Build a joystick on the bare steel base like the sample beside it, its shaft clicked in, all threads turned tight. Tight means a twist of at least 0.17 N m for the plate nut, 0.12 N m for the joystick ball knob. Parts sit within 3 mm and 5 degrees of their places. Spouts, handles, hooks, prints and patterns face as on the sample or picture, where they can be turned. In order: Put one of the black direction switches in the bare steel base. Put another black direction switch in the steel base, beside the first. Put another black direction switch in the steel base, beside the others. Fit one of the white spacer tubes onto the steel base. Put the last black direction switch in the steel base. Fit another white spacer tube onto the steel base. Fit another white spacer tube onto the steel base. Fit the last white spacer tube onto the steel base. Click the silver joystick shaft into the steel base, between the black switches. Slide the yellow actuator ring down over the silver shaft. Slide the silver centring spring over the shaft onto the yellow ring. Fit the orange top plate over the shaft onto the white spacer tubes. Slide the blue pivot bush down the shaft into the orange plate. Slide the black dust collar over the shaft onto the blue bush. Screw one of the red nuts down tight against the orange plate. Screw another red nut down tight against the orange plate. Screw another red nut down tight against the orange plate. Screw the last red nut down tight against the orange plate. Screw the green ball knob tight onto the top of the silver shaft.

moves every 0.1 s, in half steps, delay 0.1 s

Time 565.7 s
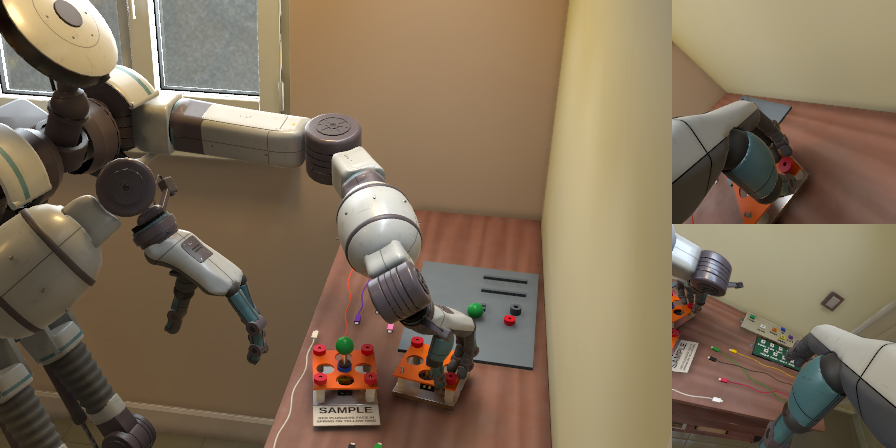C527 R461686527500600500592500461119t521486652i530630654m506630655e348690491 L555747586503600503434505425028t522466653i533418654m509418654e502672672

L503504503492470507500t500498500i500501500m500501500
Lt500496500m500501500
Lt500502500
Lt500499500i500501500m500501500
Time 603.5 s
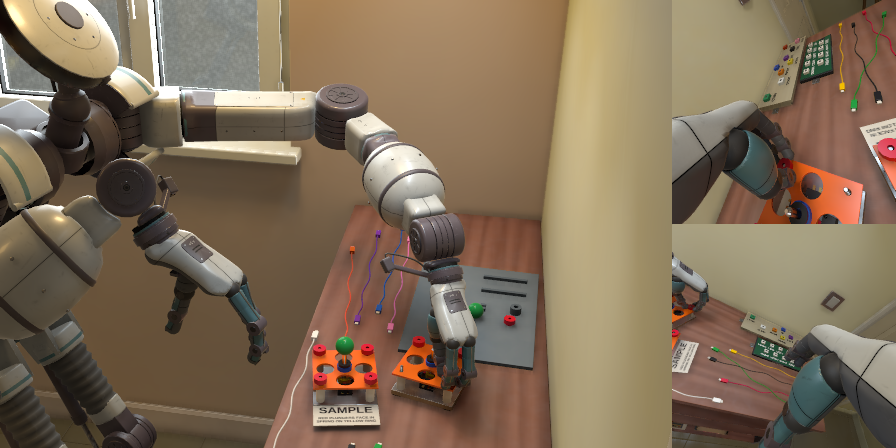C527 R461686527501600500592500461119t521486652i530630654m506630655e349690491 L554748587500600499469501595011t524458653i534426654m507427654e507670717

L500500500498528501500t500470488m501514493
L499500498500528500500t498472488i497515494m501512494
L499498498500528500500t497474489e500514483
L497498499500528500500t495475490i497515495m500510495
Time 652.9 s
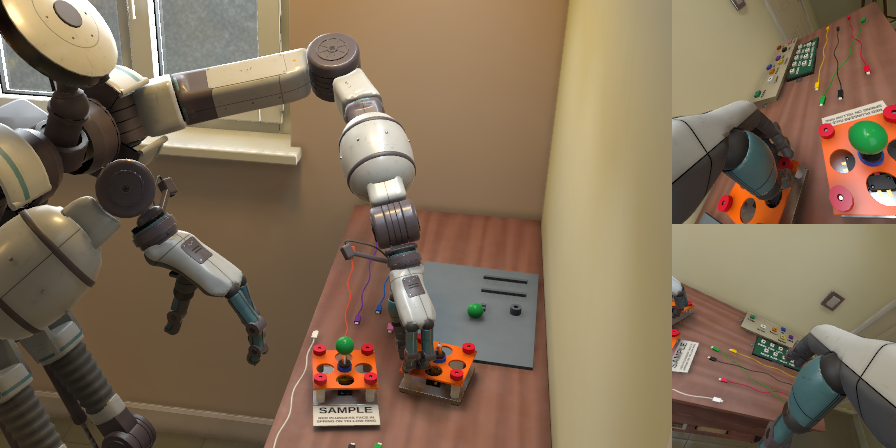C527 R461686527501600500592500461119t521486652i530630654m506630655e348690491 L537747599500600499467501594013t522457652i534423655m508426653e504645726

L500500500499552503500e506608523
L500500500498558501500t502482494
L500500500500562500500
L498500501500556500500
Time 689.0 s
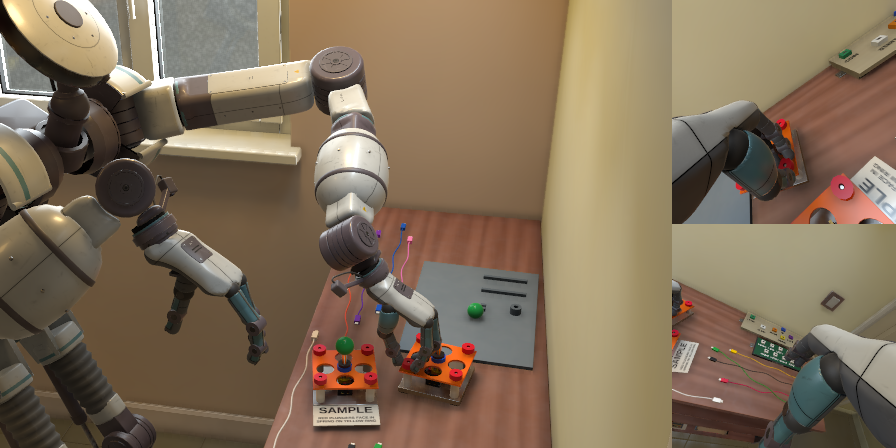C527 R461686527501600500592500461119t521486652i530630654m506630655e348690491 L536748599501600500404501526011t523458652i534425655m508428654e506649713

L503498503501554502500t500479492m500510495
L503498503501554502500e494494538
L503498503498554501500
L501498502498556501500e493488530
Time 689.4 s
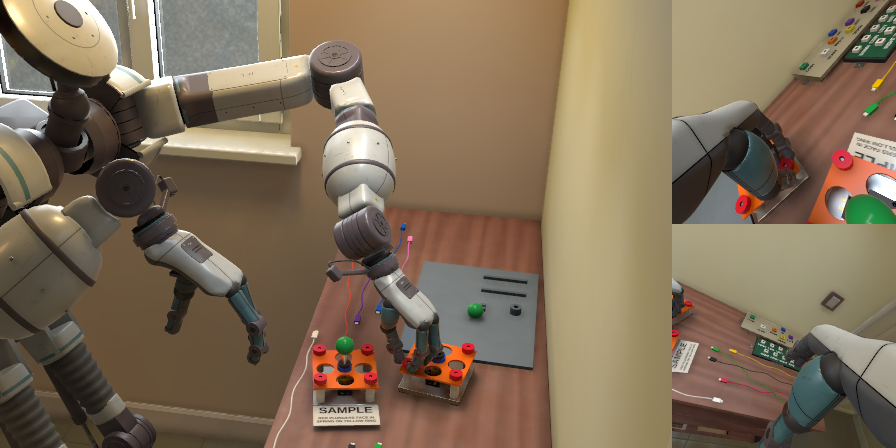C527 R461686527501600500592500461119t521486652i530630654m506630655e348690491 L536747599501600500420501560012t523459652i535426655m509428654e505648722

L501498504499556503500
L501498502501554502500t499477492
L503498501499554503500e496488508
L503498501499552503500
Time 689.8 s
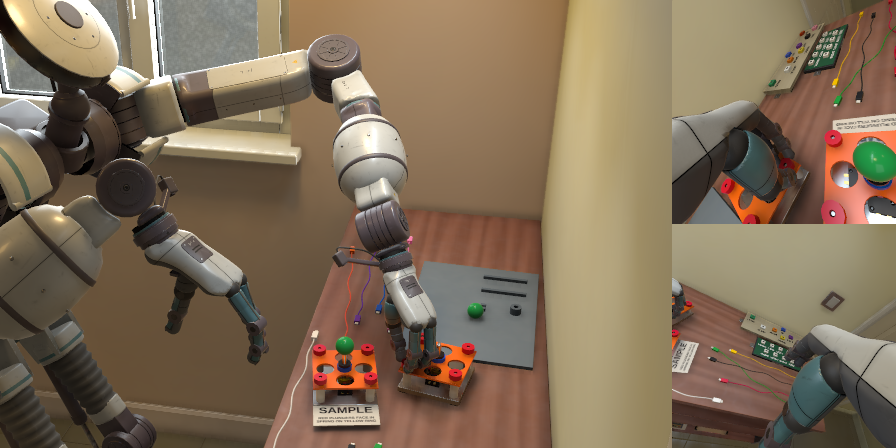C527 R461686527501600500592500461119t521486652i530630654m506630655e349690491 L536747599500600499449501586011t525459652i535425655m509429653e504646726

L502498499498548501500
L502498499500538500500t496477491e505552520
L500498500501528502500m500507497
L500500500500490500500e498482494
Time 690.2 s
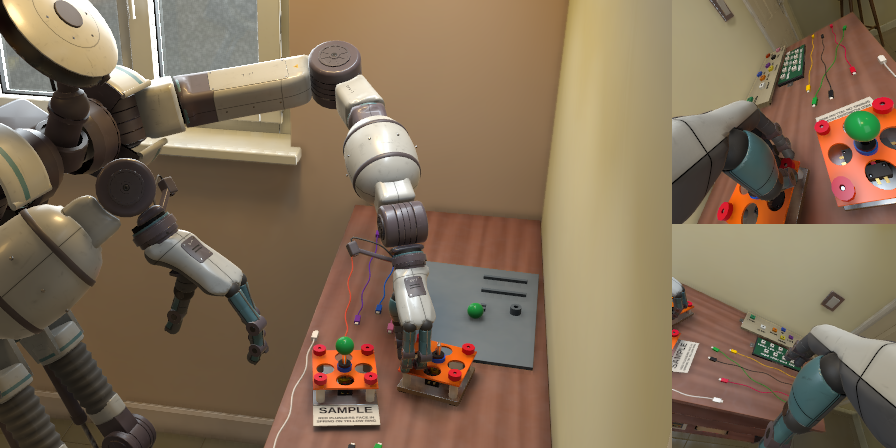C527 R461686527501600500592500461119t521486652i530630654m506630655e349690491 L537747599500600499476501597011t526459652i534425655m509430653e504650728

Le496460489
Lt494476491
hold
hold
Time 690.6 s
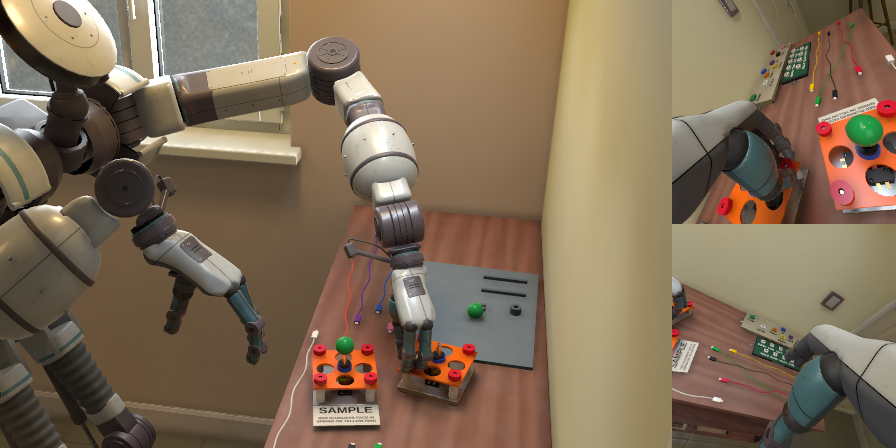C527 R461686527501600500592500461119t521486652i530630654m506630655e349690491 L537747599500600499469501595011t525459652i535426655m509429654e504648727

L498500501500512500500
L499498503501522502500t495477491
L499498503499528503500
L498500501499528503500
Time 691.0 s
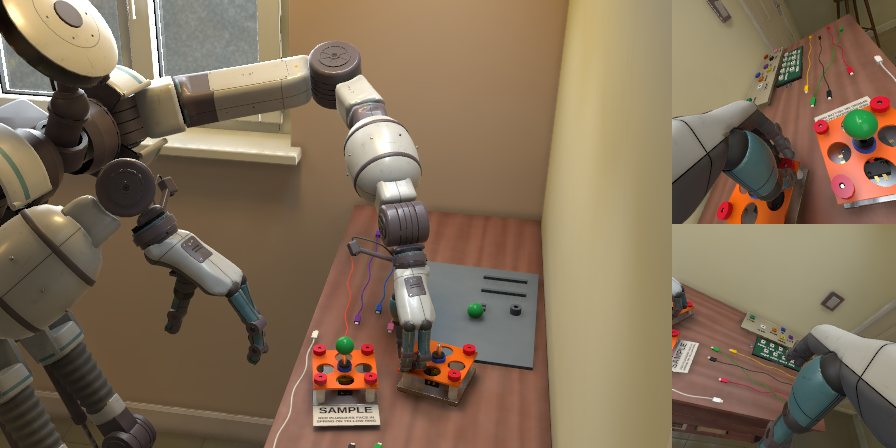C527 R461686527501600500592500461119t521486652i530630654m506630655e349690491 L537747600499600499478501598011t525459652i535425655m509429653e504650728

L500498500500528500500
L499498498500526500500t493477492m500506497
L499498498500522500500e502522499
L499498498500516500500
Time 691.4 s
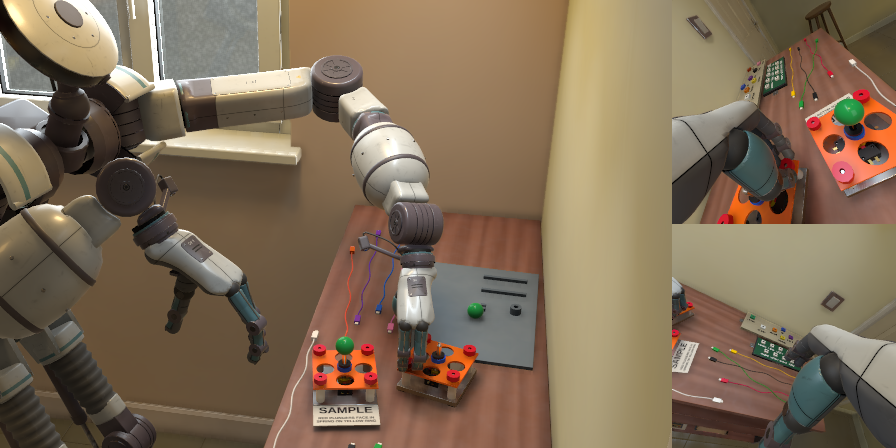C527 R461686527501600500592500461119t521486652i530630654m506630655e349690491 L537747600499600498495502600012t525460652i534425655m509430653e505658730

L500500500500498500500
hold
hold
hold
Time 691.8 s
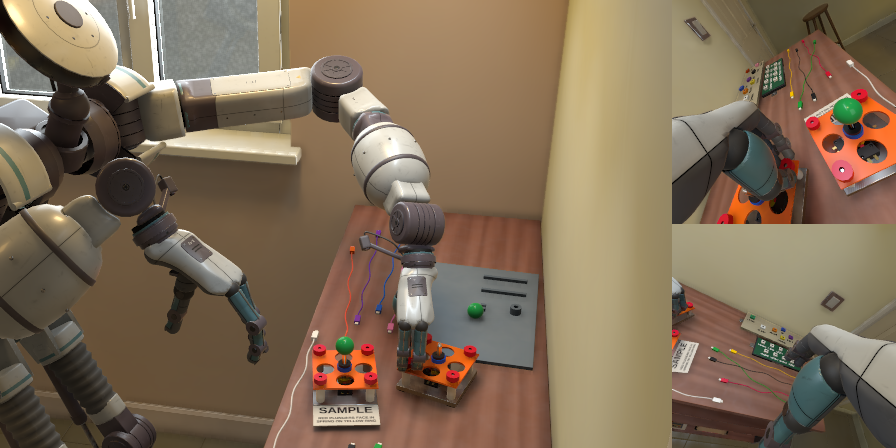C527 R461686527501600500592500461119t521486652i530630654m506630655e349690491 L537747600499600498495502600012t524460653i534425655m509429653e505658730

hold
hold
Lt493477491
hold
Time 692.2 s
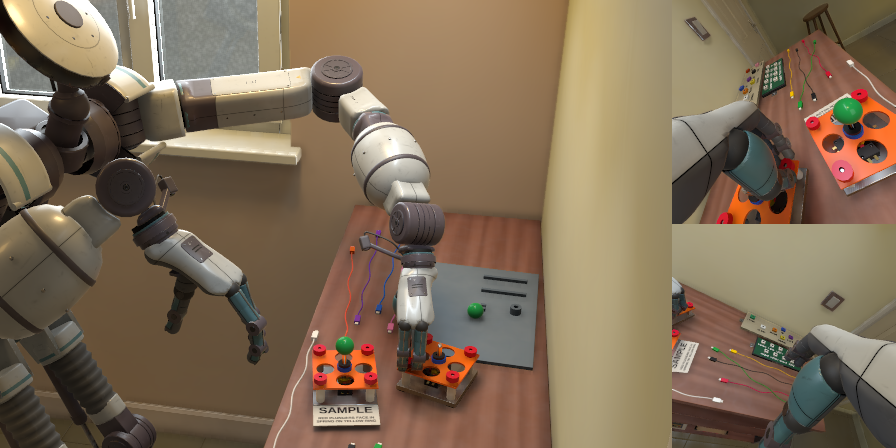C527 R461686527501600500592500461119t521486652i530630654m506630655e349690491 L537747600499600498495502600012t524460653i534426655m509429653e505658730

hold
hold
hold
hold
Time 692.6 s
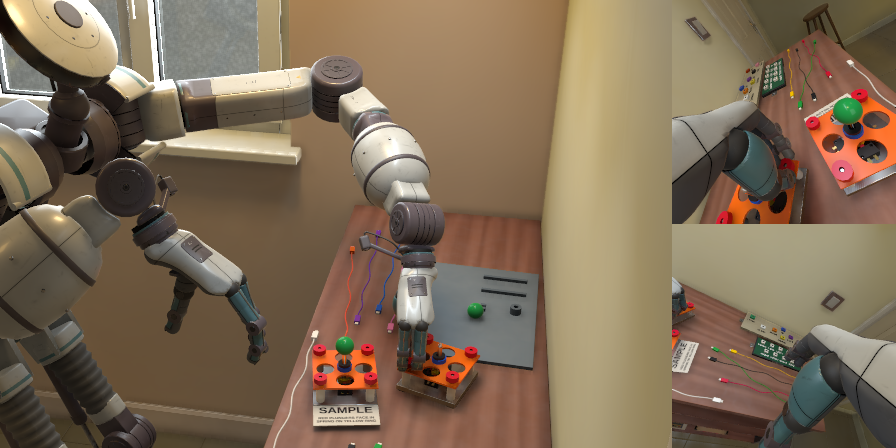C527 R461686527501600500592500461119t521486652i530630654m506630655e349690491 L537747600499600498495502600012t523460652i534426655m509429653e505658730

hold
hold
hold
hold
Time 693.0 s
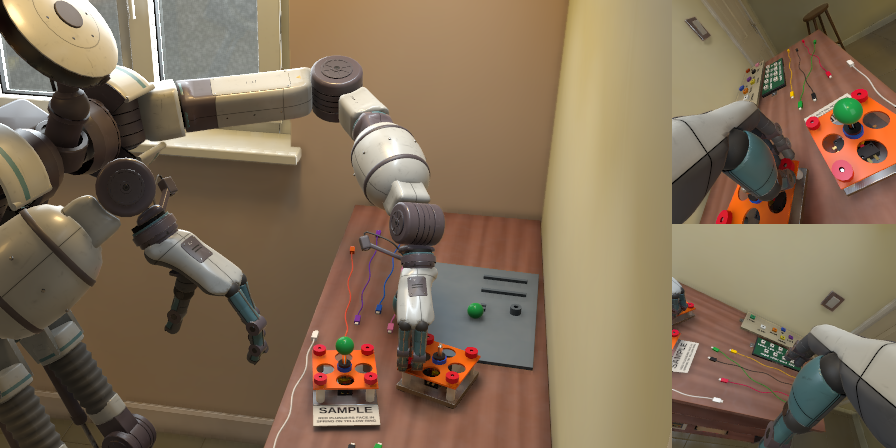C527 R461686527501600500592500461119t521486652i530630654m506630655e349690491 L537747600499600498495502600012t523460652i535426655m509429653e505658730

hold
hold
hold
hold
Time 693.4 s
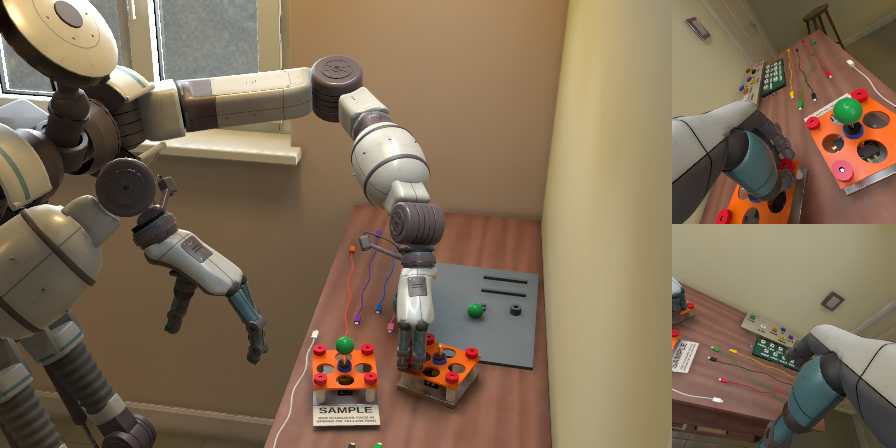C527 R461686527501600500592500461119t521486652i530630654m506630655e349690491 L537747600499600498495502600012t522460652i535426655m509429653e505658730

hold
hold
hold
hold
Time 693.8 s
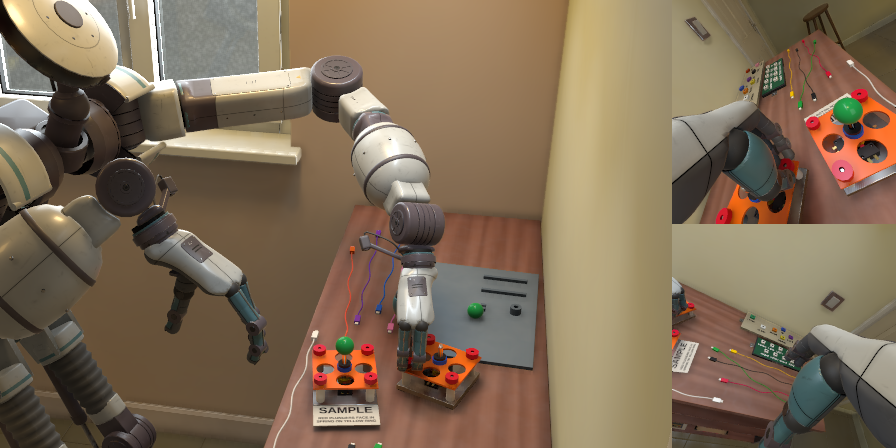C527 R461686527501600500592500461119t521486652i530630654m506630655e349690491 L537747600499600498495502600012t522460652i534426655m509429653e505658730

hold
hold
hold
hold
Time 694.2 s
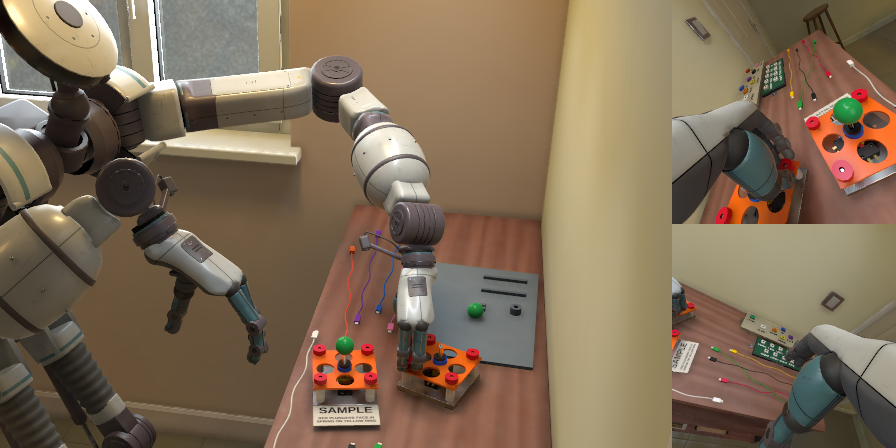C527 R461686527501600500592500461119t521486652i530630654m506630655e349690491 L537747600499600498495502600012t522460652i534426655m509429654e505658730

hold
hold
hold
hold
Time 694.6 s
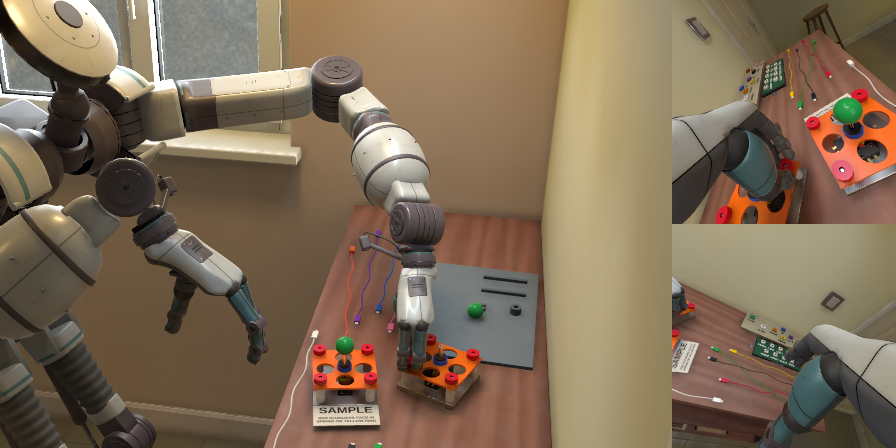C527 R461686527501600500592500461119t521486652i530630654m506630655e349690491 L537747600499600498495502600012t522460652i534426655m509428654e505658730

hold
hold
hold
hold
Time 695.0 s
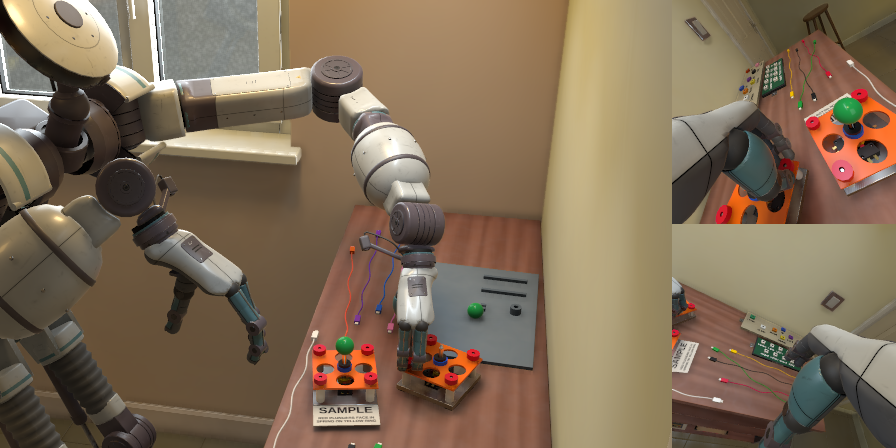C527 R461686527501600500592500461119t521486652i530630654m506630655e349690491 L537747600499600498495502600012t521460652i534426655m509428654e505658730

hold
hold
hold
hold
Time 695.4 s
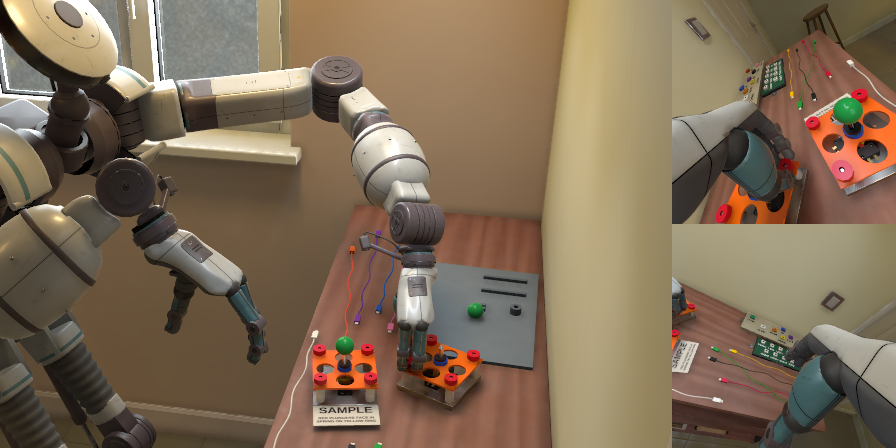C527 R461686527501600500592500461119t521486652i530630654m506630655e349690491 L537747600499600498495502600012t521460652i534426655m509428654e505658730

hold
hold
hold
hold
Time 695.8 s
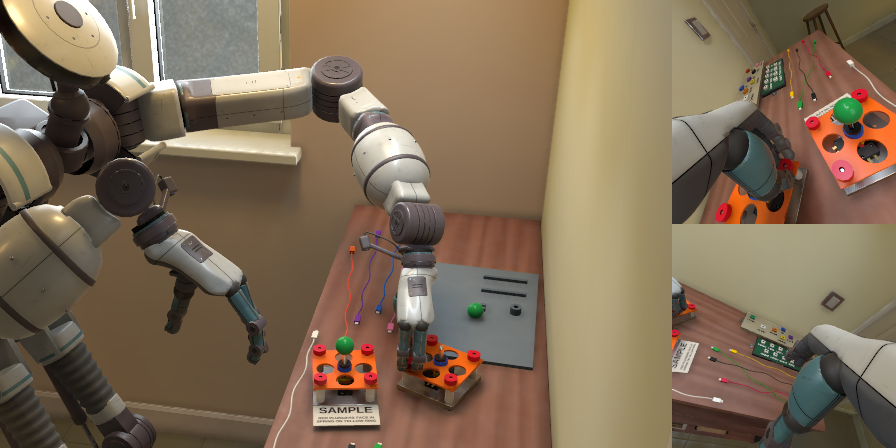C527 R461686527501600500592500461119t521486652i530630654m506630655e349690491 L537747600499600498495502600012t521460652i534426655m509428654e505658730

hold
Lt496476491i496516494m500506498
hold
hold
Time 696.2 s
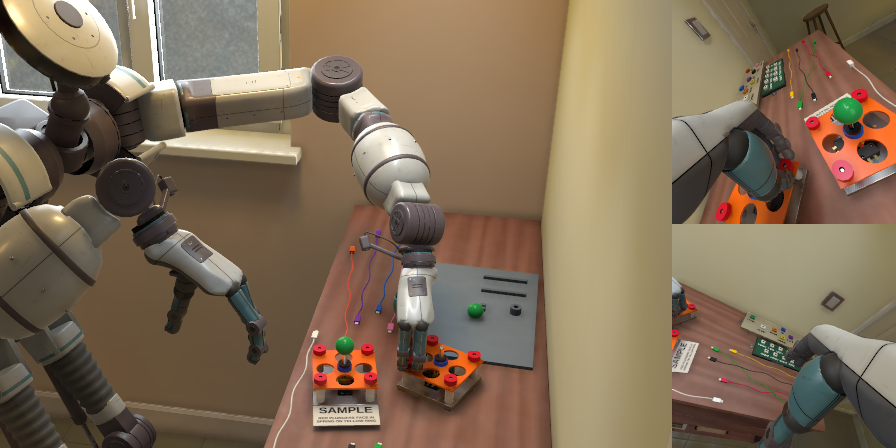C527 R461686527501600500592500461119t521486652i530630654m506630655e349690491 L537747600499600498495502600012t521459652i534426655m509428654e505658730

hold
hold
Lt498483494i498512496m500505498
Lt499495499i500503499m500501500
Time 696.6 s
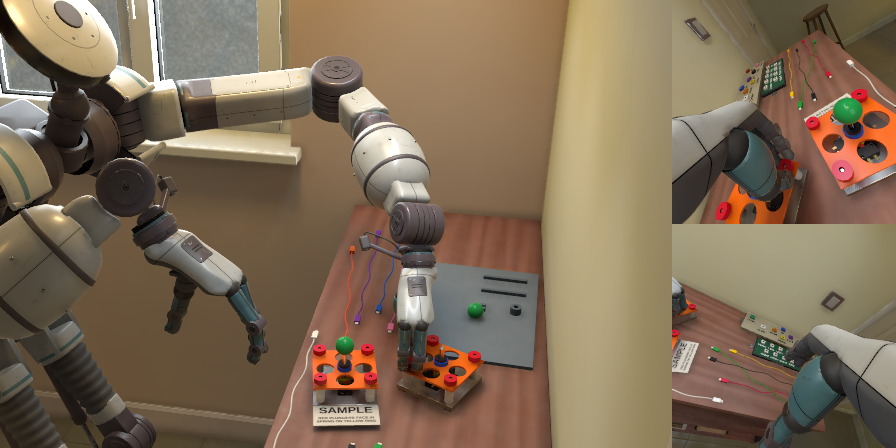C527 R461686527501600500592500461119t521486652i530630654m506630655e349690491 L537747600499600498495502600012t520459652i533426655m509428654e505658730

Lt500501500i500499500m500499500
hold
Lt499500500i499499500m500499500
Lt499500500m500499500
Lt499503500i500497500m500496500
Lt500506500i500492500m500490500
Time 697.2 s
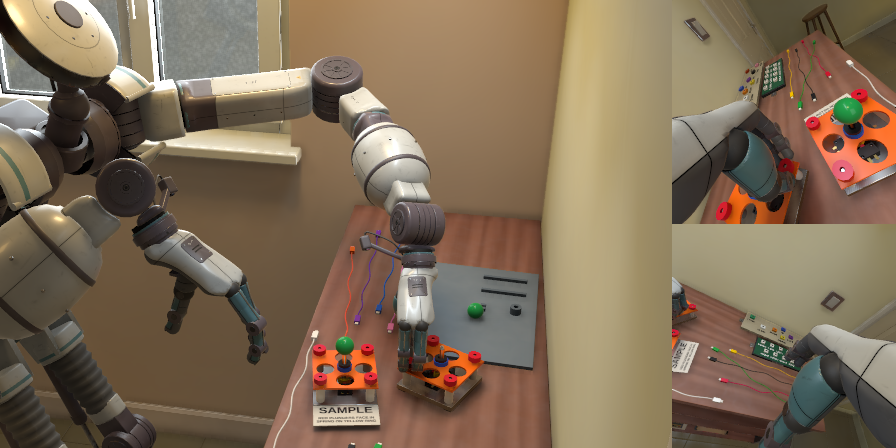C527 R461686527501600500592500461119t521486652i530630654m506630655e349690491 L537747600499600498496502600017t520462653i533424655m509426654e505659730

Lt500507500i500492499m500490500
Lt501503500i500496499m500494500
L500498500t501500500m500499500
L500490500t501498500i500501500
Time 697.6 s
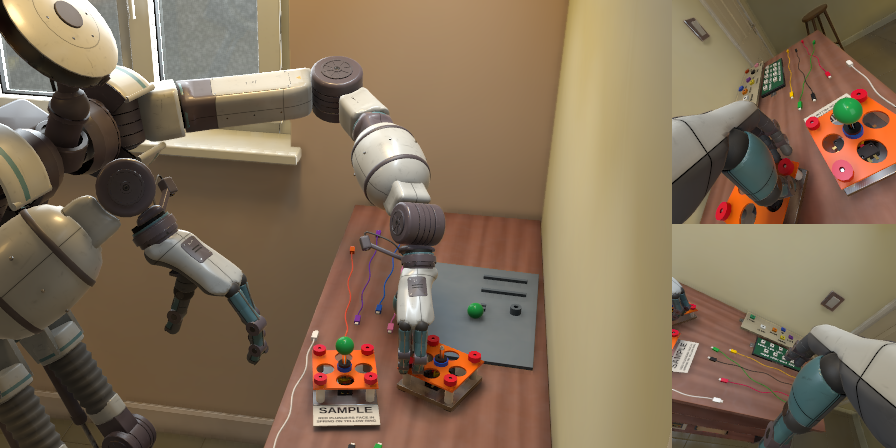C527 R461686527501600500592500461119t521486652i530630654m506630655e349690491 L537747600499600498496502600031t521468653i534417654m509416654e505659730

L499480503
L497472510500498500500
L498468520500492500500
L505472539500482500500
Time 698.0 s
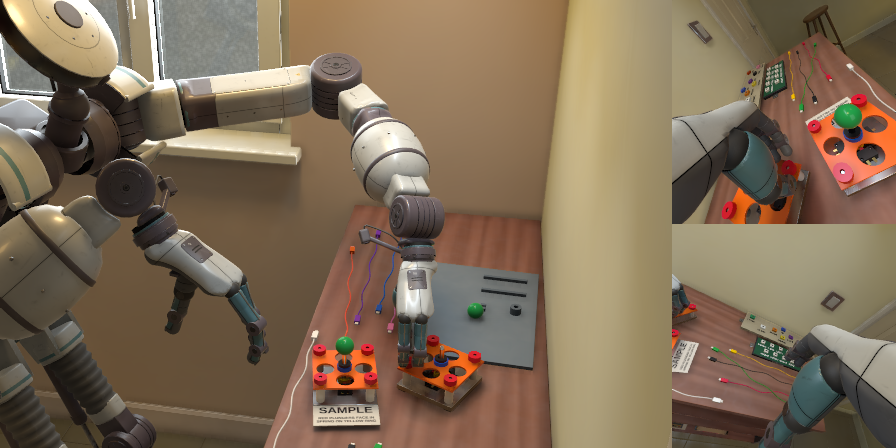C527 R461686527501600500592500461119t521486652i530630654m506630655e349690491 L536743601499600498495502600029t521467653i534417654m509417654e504657731

L515478556500474500500t500503500i500497500m500497500
L528488575501464502500t500507500i500493500m500494500e478462559
L539492586501456502500t500507500m500493500e474456560
L548496594500450500500e472456561
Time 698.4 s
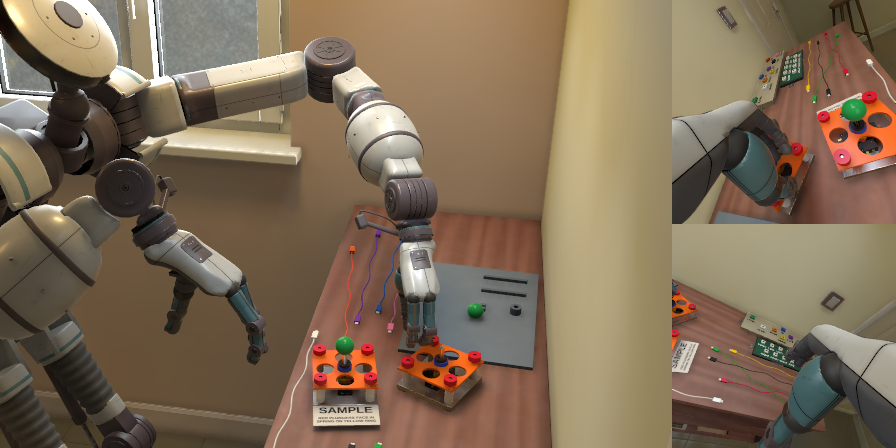C527 R461686527501600500592500461119t521486652i530630654m506630655e349690491 L540739613499600498475502597037t521470653i534413654m509413654e501651740

L553498596502448499500e474486564
Re504504501 L559500596503448501500e476510564
L563504595503448501500e479512556
L568502593502448499500
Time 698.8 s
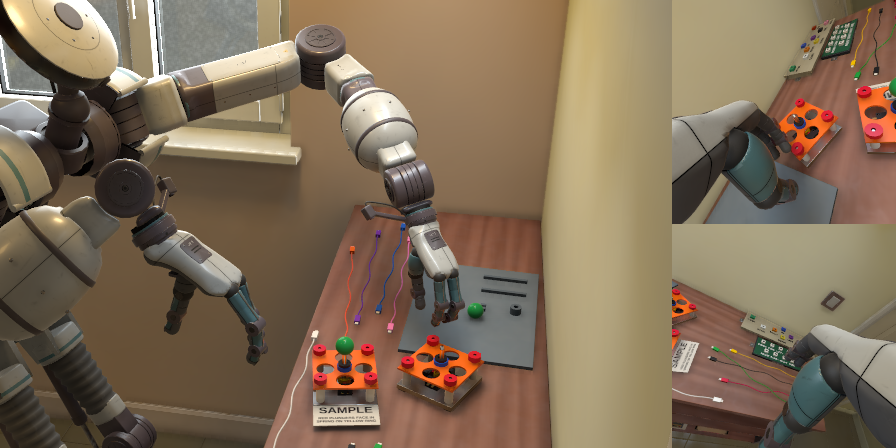C527 R461686527501600500592499461119t521486652i530630654m506630655e349691491 L551739632499600499442500582043t521474653i534410654m509410654e496647753

L569506588502448499500
L571508583502450499500e488506525
L571510577502452499500e492502513
L567514565502458499500
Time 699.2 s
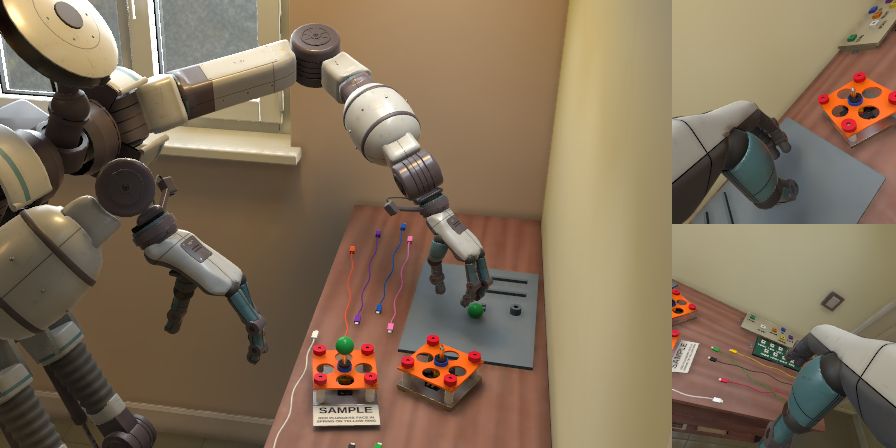C527 R461686527501600500592499461119t521486652i530630654m506630655e349691491 L566740649499600498417500556043t521474653i534410654m509410654e492649761

L559518554504466499500
L546526535504476499500
L534528518502486499500
L518528504
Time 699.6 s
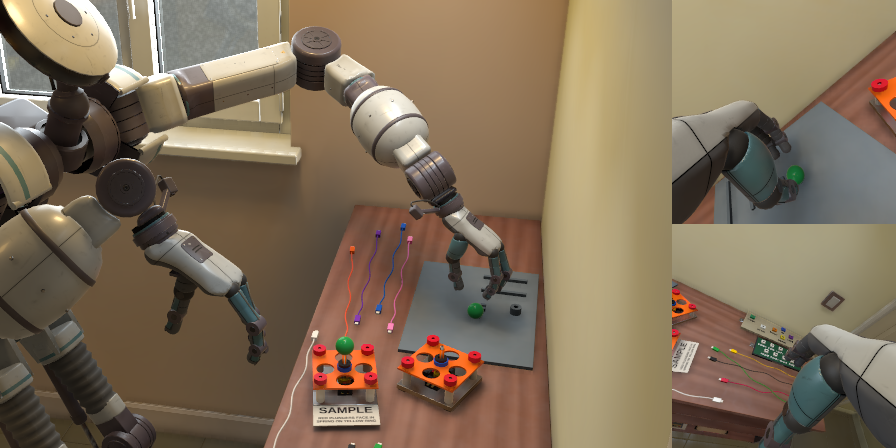C527 R461686527501600500592500461119t521486652i530630654m506630655e348690491 L577744659499600499407499537043t521474653i534410654m509410654e493651761

L508522499501498497500
L502512499
hold
L498500501500500500500
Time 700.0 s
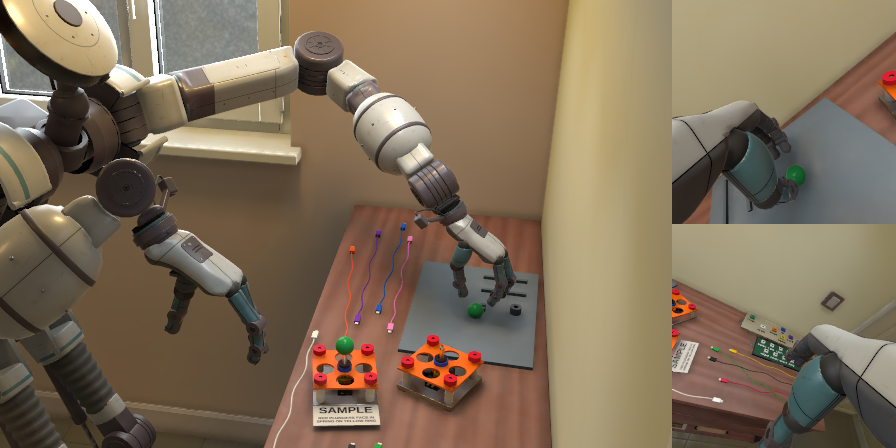C527 R461686527501600500592500461119t521486652i530630654m506630655e348690491 L579748659500600500407500535043t521474653i534410654m509410654e494653759

hold
L500500500
L500502500
L499508503e500498500
L497518503e500500500
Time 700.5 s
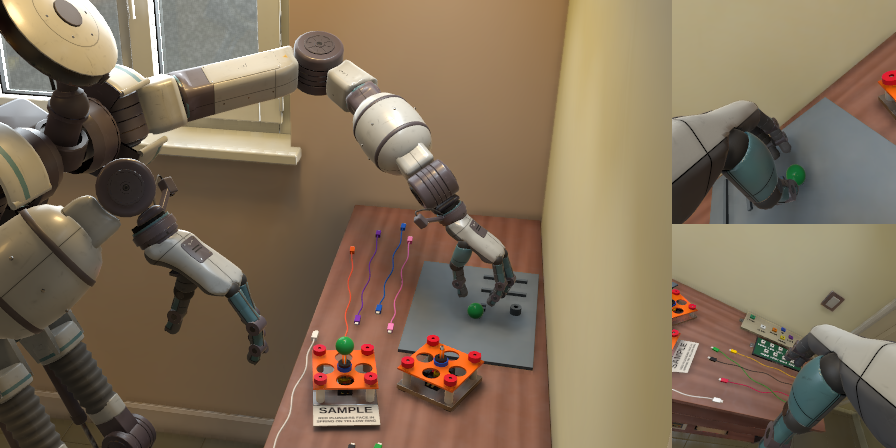C527 R461686527501600500592500461119t521486652i530630654m506630655e349690491 L578748659500600500406500535043t521474653i534410654m509410654e494653760

L499524503500498500500
L501526502
L501532502
L500528500e501530504
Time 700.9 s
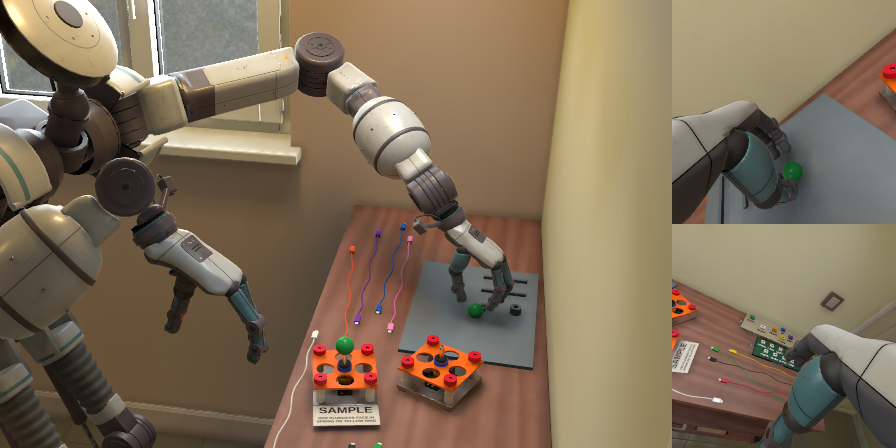C527 R461686527501600500592499461119t521486652i530630654m506630655e349690491 L578752660500600500406500535043t521474653i534410654m509410654e494654759

L497522499e500530506
L498516501e498522507
L500510500
L502504499
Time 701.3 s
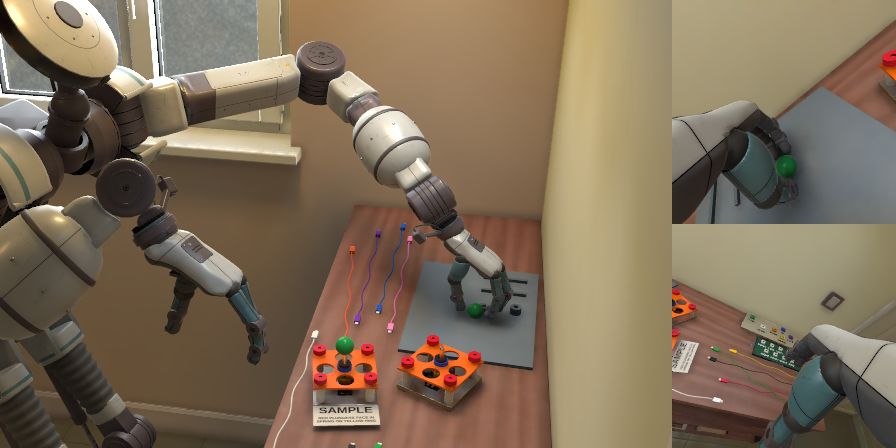C527 R461686527500600500592500461119t521486652i530630654m506630655e349691491 L578757660499600500406499535043t521474653i534410654m509410654e495659760

hold
hold
hold
Lt500497500i500503500m500503500
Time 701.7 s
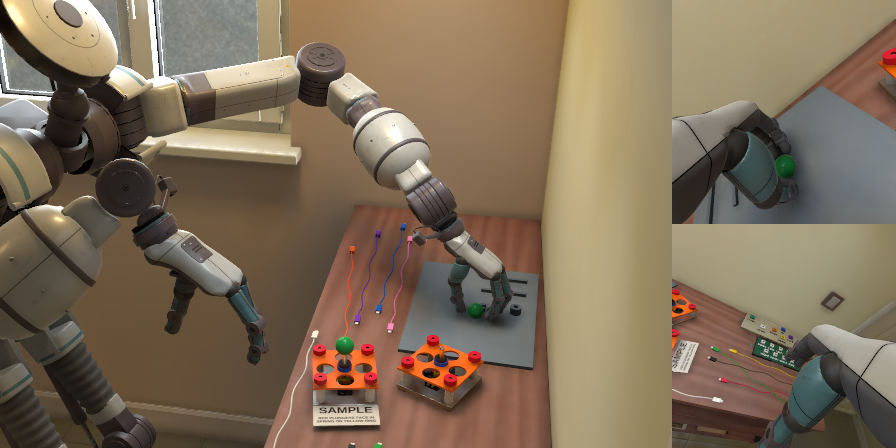C527 R461686527501600500592500461119t521486652i530630654m506630655e349690491 L578758660500600500406500535043t521474653i534410654m509410654e495660759

Lt500495500i500504500m500504500
Li500504500m500504500
Lt500496500i500504500m500504500
Lt500497500i500504500m500504500
Lt500497500i500504500m500504500
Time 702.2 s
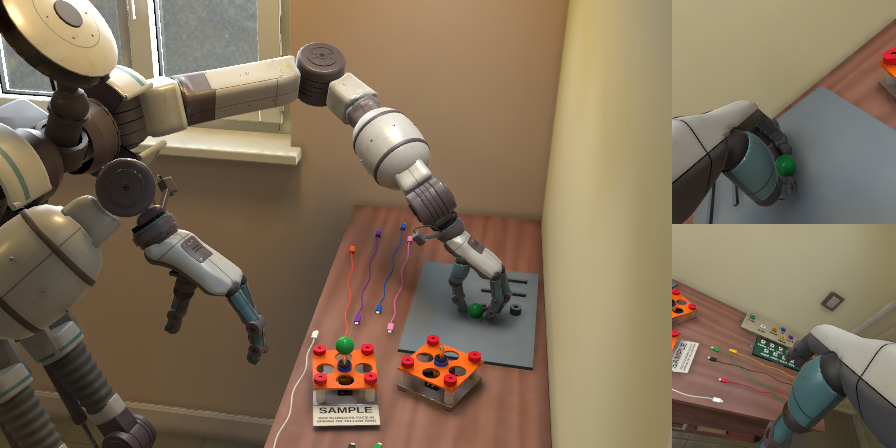C527 R461686527501600500592500461119t521486652i530630654m506630655e349690491 L578758660500600500406500535034t521469653i534415654m509414654e495660759

Lt500497500i500504500m500504500
Lt500502500i500499500m500504500
Lm500504500
Lm500505500
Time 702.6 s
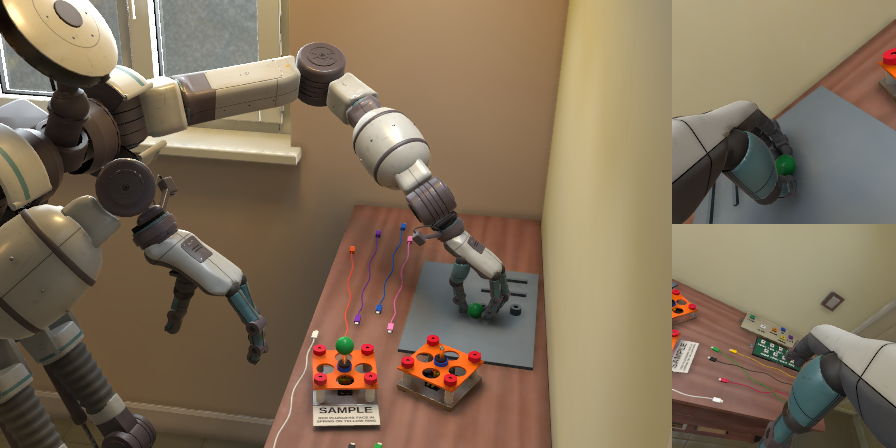C527 R461686527501600500592500461119t521486652i530630654m506630655e349690491 L578758660500600500406500535029t521468653i534417655m509419654e495659759

Lt500496500i500502500m500500499
Lt501493499i500504499m500500499
hold
Lt500496500
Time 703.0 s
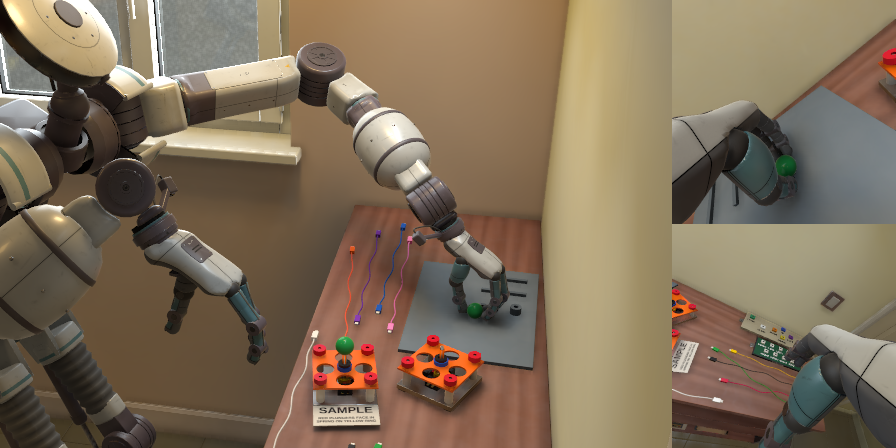C527 R461686527501600500592500461119t521486652i530630654m506630655e349690491 L578758660500600500406500535029t521468653i534417654m509420654e495660759

Lt500496500m500502500
Lt500495499i499503500
Lt500494499
L500498500t500493499i499504500m500503499
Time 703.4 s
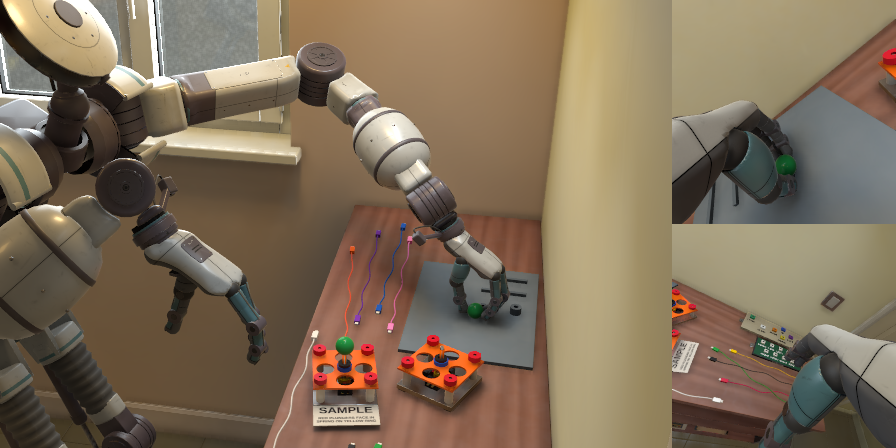C527 R461686527501600500592500461119t521486652i530630654m506630655e349690491 L578758660500600500406500535028t521467654i534418654m509420654e495659759

L500492500i500505499m500504499
L500482500
L498468494500496500500
L493458487500490500500
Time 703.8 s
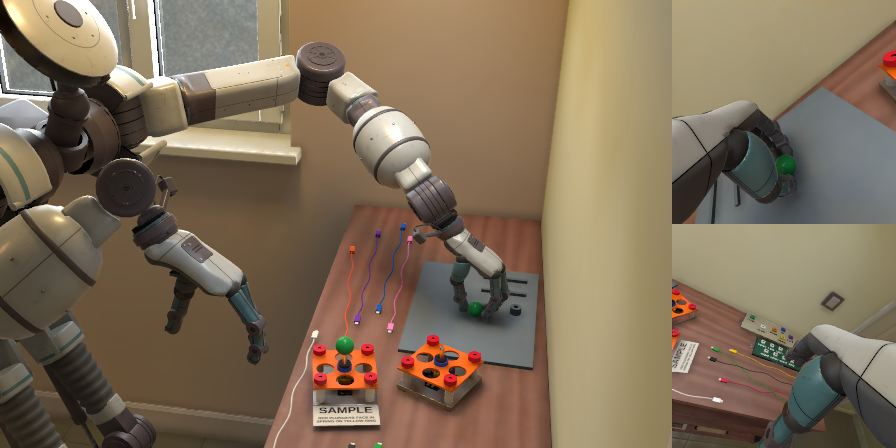C527 R461686527501600500592500461119t521486652i530630654m506630655e349690491 L578756660500600500406500535027t521467654i534418655m509421654e494659760

L485454469500478500500
L476456451500464500500e516472461
L469458430500450500500t501492498e527472433
L463458418502440499500t501491498e534472410
